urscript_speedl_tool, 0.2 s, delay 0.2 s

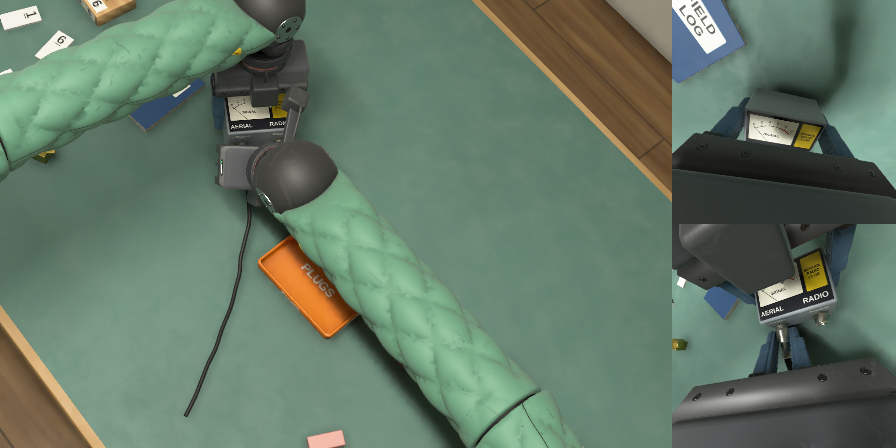R 37 1153 644, -26 79 56, 97 20 16, 17. L 51 1155 709, 1 100 -8, 99 0 17, 85. Camera 1184, 12 89 43, 99 -13 0

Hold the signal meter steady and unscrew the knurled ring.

speedl(in_tool([0.000, 0.001, 0.002, -1.27, 0.04, -0.93]), a=5) # right
rq_move(255) # right
speedl(in_tool([0.000, 0.000, 0.000, 0.00, 0.00, 0.00]), a=5) # left
rq_move(81) # left
